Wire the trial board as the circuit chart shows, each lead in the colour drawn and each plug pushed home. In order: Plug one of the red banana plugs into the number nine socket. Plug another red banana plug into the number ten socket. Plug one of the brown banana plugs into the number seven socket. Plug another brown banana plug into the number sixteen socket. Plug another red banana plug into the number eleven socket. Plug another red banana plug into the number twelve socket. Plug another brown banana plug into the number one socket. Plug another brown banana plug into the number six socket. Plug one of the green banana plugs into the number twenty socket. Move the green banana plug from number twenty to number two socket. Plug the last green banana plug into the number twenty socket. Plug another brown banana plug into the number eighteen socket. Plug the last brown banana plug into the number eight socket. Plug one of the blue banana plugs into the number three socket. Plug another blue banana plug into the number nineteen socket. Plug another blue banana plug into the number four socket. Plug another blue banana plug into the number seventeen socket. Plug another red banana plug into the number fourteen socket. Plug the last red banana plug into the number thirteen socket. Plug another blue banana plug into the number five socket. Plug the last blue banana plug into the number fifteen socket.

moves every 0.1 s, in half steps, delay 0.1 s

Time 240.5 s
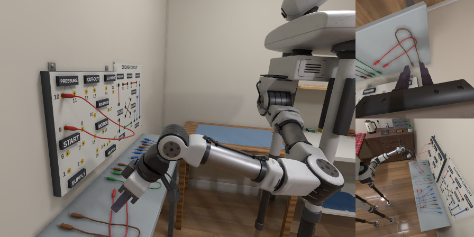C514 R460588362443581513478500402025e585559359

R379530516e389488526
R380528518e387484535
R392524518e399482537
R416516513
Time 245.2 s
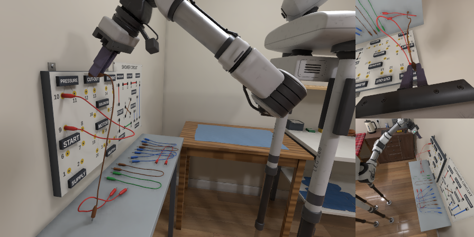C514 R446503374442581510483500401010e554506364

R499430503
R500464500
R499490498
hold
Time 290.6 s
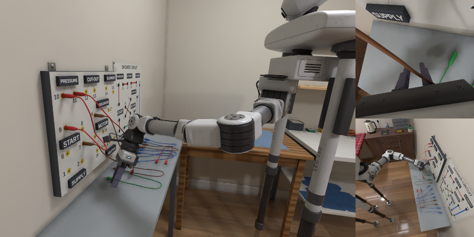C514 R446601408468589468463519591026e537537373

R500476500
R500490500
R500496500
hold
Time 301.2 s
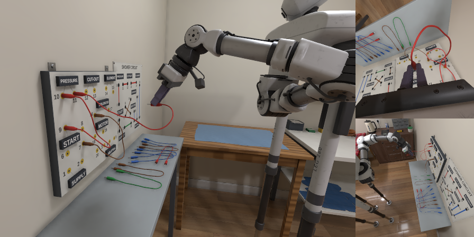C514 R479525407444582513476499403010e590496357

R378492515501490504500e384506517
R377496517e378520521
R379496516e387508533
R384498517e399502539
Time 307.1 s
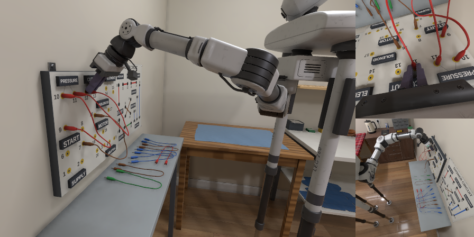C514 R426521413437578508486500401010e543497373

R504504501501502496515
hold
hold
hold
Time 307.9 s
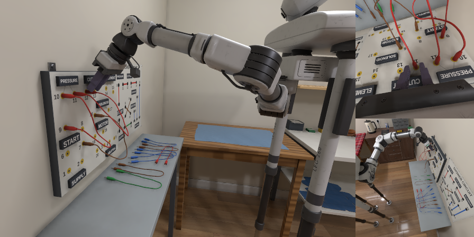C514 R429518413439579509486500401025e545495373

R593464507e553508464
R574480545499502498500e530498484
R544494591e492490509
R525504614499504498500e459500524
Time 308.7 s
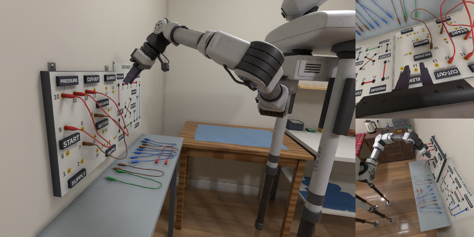C514 R449516444440579511482500402025e545493374

R499600549499504498500e473534507
R496612527e479546499
R492614515499502498500e482552495
R492616513501504497500e482554497
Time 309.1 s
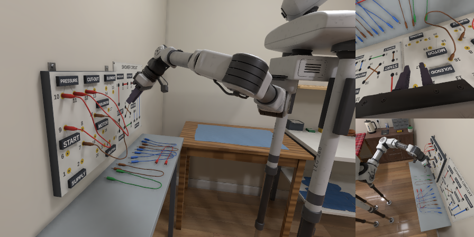C514 R449538454441580511480500402025e539499376

R494618513e486554496
R493616511500502500500
R493616511500502500500
R489616510499502498500e482560508
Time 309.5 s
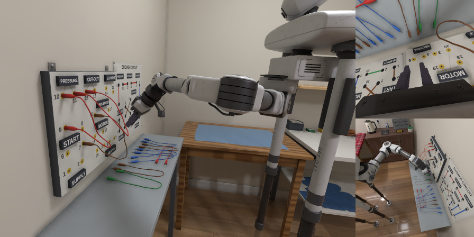C514 R447563457442581513478500402025e535512375

R485614511499502498500e481556513
R474610511
R463602510
R462580506e477544526
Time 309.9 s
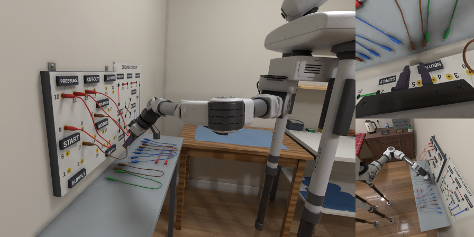C514 R443588460443581513477500403025e530525378

R468552504
R482526502
R494510500
R498500501
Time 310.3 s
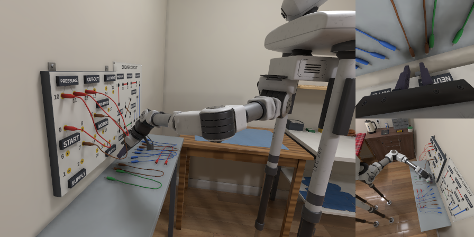C514 R437599460443581513477500403025e527533383

hold
hold
R500500500500502500500
hold
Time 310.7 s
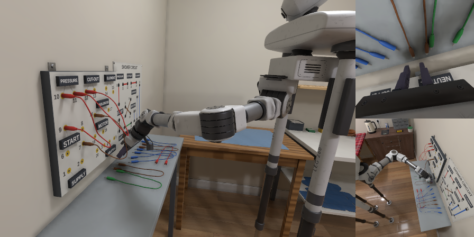C514 R437599461443581513477500403025e526533383

hold
R504528499500494500500
R506554498501492502500
R504558499501494502500e500532506
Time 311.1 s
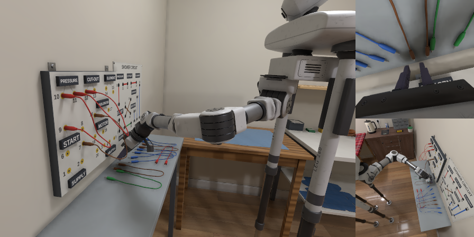C514 R438603460443581512479500402025e527535383

R500544500
R500524500
hold
hold
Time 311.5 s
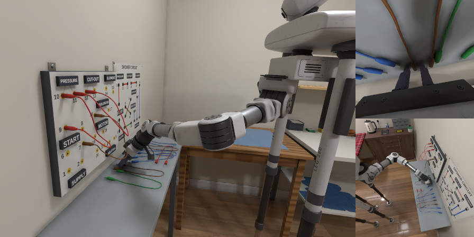C514 R438610460442581512480500402025e527540384

R502504499499500498474
hold
hold
hold
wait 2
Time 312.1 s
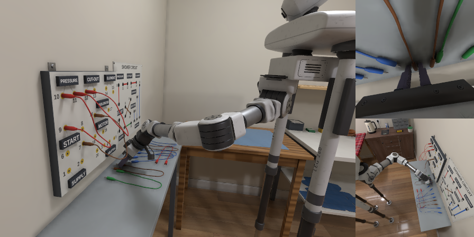C514 R438610461442581512480501402012e527540384

R499504496
hold
hold
R513476496
R530444496
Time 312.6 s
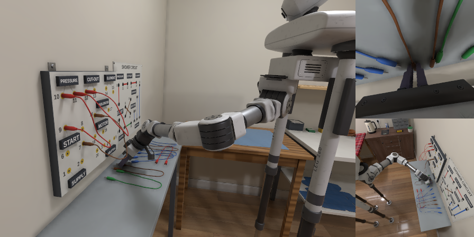C514 R438610461442581512480501402010e527540384

R544412498e517450474
R550398498e518436473
R548392499e519432475
R542390499
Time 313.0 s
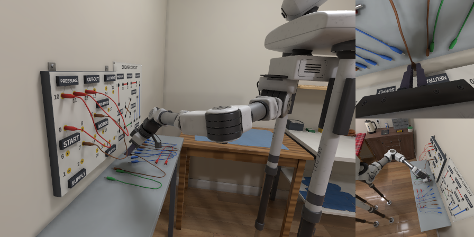C514 R447593460442581512481500402010e530530378

R532386502499498498500e513436489
R524382503e508430499
R515380506e509430501
R506382506e505438509
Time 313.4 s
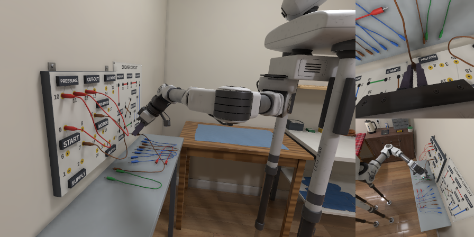C514 R454568460443581511482500402010e534516376

R499382509500498500500e501440515
R494382508e498442520
R494380508499498498500e499442521
R494380508e498442526
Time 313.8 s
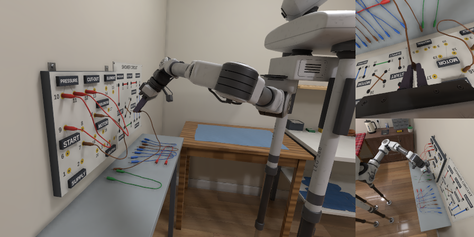C514 R454542461443581510483500402010e535503378

R494382508500498500500e497446528
R494392506500498500500e486476528
R494440489500498500500e489506510
R496500470500496500500
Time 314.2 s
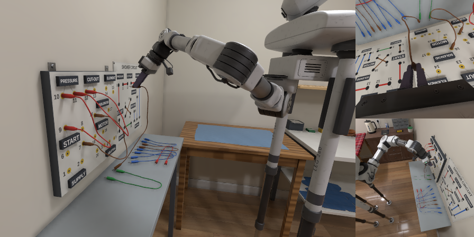C514 R453517463444582509484500401010e533493384

R498558454
R503596451499498498500
R519606450e534556449
R537600446e551548443
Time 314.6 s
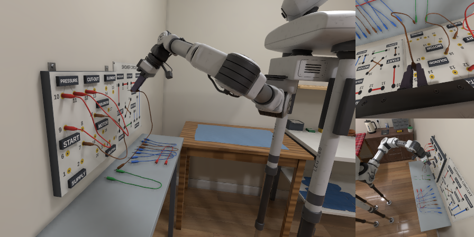C514 R453526454444582508486500401010e535501378

R557586441
R569578440
R575574440
R575572440e591544451
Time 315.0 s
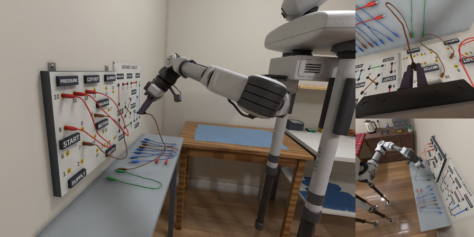C514 R464545442443582508486500401010e549513365

R572570436
R565570430
R546560415
R522550400499500498500e601538482
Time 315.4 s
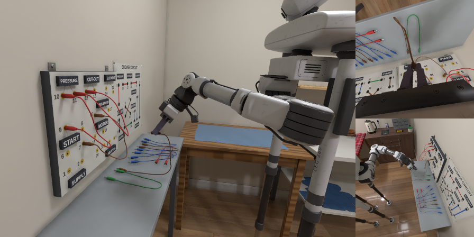C514 R480560428443582508486500401010e571524355

R502538390e585526491
R490530385e570520496
R484528385e554516499
R481526384e540518501
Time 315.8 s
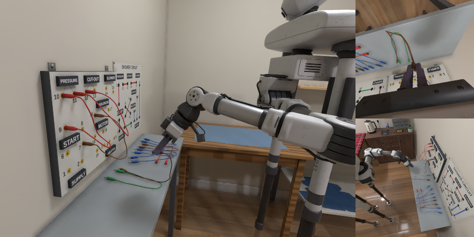C514 R482569405444582508486500401010e591531353

R472526389e520516502
R457526400e496516501
R426522434e450510502
R400516470e407502505
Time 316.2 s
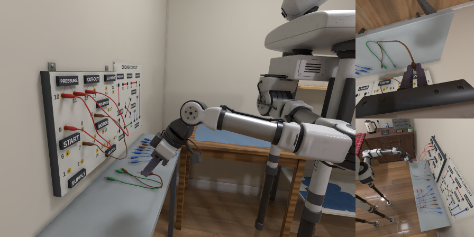C514 R475576381444582508486500401010e596535353

R384512500e388496511
R380506520e387498520
R382500532e385498529
R388500537501498502500e394496535
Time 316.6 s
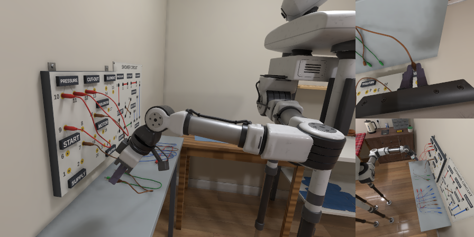C514 R452579379445583508486500401010e574535355

R409498532e414492532
R439496524499500503500
R467496515
R484496509
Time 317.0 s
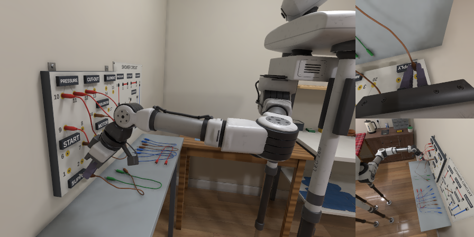C514 R433580384444583508486500401010e555534362

hold
hold
hold
hold
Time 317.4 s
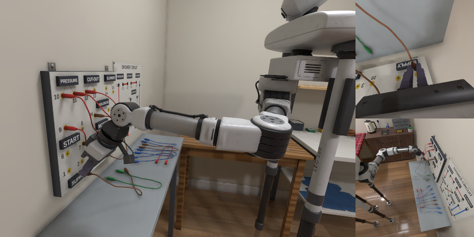C514 R431579385444582508486500401010e553534363

hold
R490496503501500504500
R481492506502500506500
R477494506501500504500
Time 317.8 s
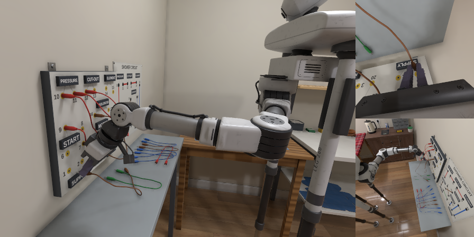C514 R430579386443582508486500401010e553535363

R476500504
R482504502
R486506502
R490504501
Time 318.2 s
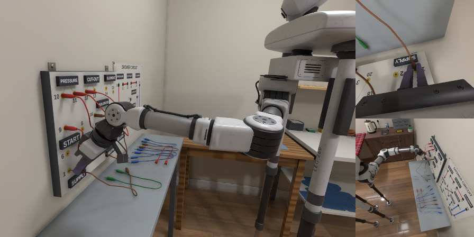C514 R426579387442581509486500401010e549535365

R492498502
hold
hold
R489496504
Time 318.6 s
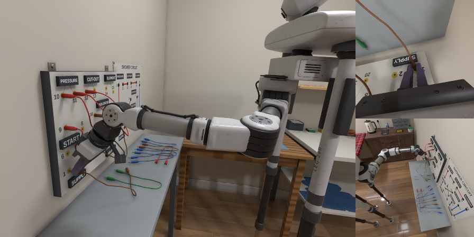C514 R424579387442581508486500401010e548535366

R482496504501500504500
R478498505501500508500
R478498505501500510500e495504504
R475496506500500506500e488498508
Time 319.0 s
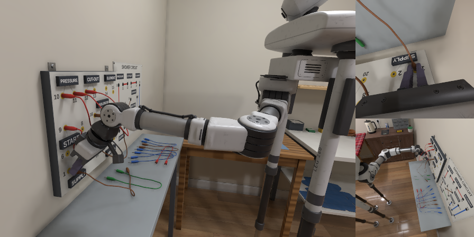C514 R423580387441581508486500401010e547536367

R478496505501500502500e482494510
R478496505500500506500
R478498505501500510500
hold
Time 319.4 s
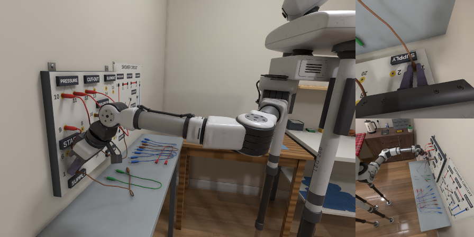C514 R422580387441580508486501401011e545535367

hold
R484498503499500504500
R490496503499500503500
R499496503498500501500
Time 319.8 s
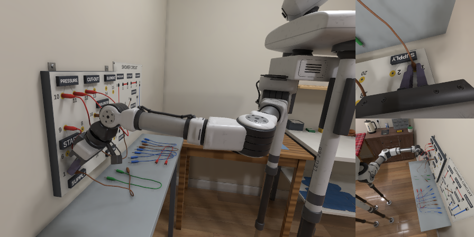C514 R421579387441580509486501401010e546535367

R504496501499500498500
R505496503
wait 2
R505496503499502498515
hold
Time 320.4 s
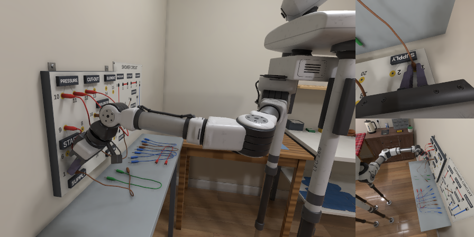C514 R422579387441580508487500401010e546535367

hold
hold
hold
hold
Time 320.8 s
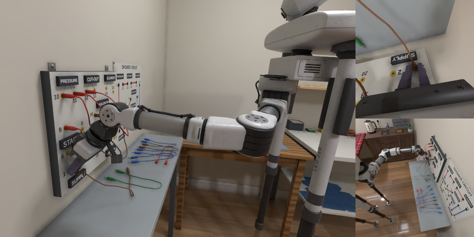C514 R422579387441580508486500401024e546535367

R508492498
R528470495
R554454493e547476470
R586462487e575480459
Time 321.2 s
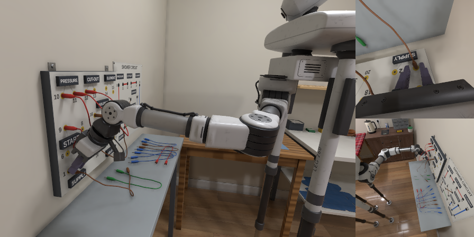C514 R425576387441581508486500401025e549534365

R608482483e597494456
R616492483e609504460
R619498484e610506468
R619498484e614506475
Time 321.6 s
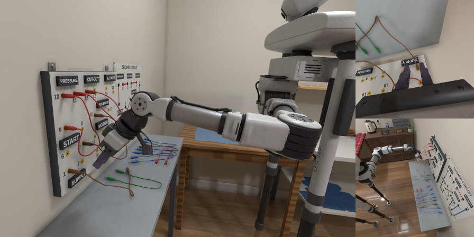C514 R446570384441580508486500401025e568532356

R618502489501502497500e613510484
R617506504501510497500e613516492
R605514533502520499500e595518500
R576526572501534502500
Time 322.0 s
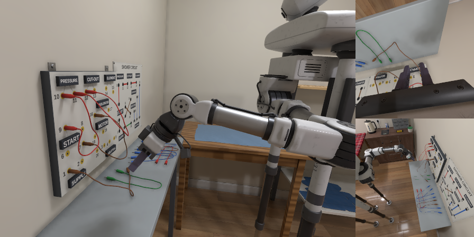C514 R472569382441580510483500401025e593534353

R546534603501546502500
R525538616503552501500e487530504
R516538619503552501500
R514538620503552501500
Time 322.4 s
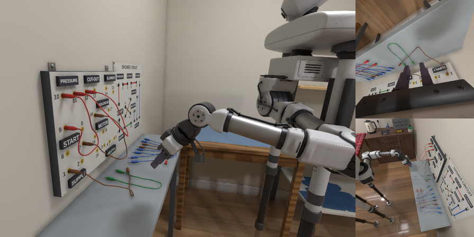C514 R483576402445579528454500411025e600540354

R512536620503552501500e446532507
R510536619503550501500e437526508
R497538613504546501500e421530515
R467538597504540501500e404528521
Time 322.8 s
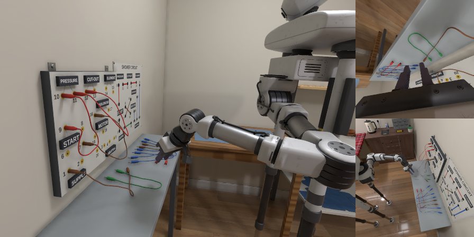C514 R486584428459578548424500435025e588547355

R435538578503530501500e392522529
R409534551501516502500e394516535
R394528529501506502500e403510538
R385526516e407506543
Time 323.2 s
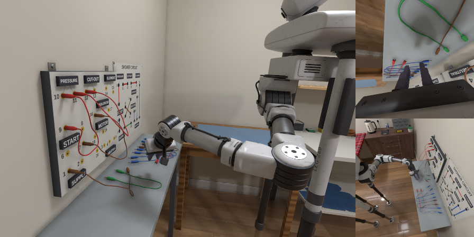C514 R473592446471577557411500455025e566552361

R392522512e419504543
R416516508e438504537
R445510505e462502525
R471504501
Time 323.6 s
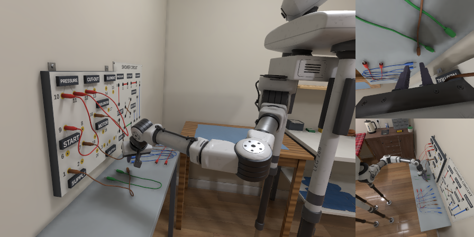C514 R452598449472577558410501456025e547553370

R489500497
hold
hold
hold
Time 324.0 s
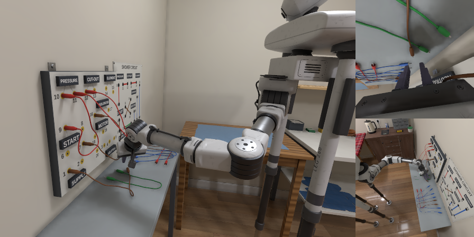C514 R448598449471577558411500455025e545553372

R502514499501498502497
R504526499501496502497
R504528499500496500500
R501524497500496500500
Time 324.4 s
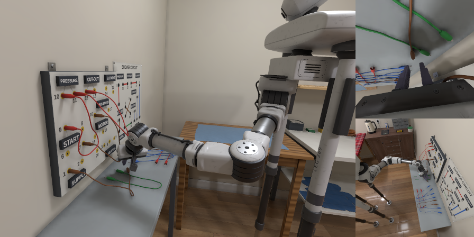C514 R449602449469576557412500453023e546555372

R501516497
R502508499
R501512502
R501520502
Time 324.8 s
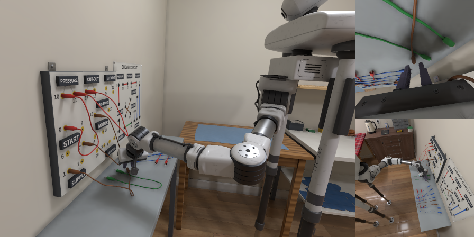C514 R449605449469576557412499452022e547557372

R501522502
R501522502e499504503
R501520504501500497477
hold
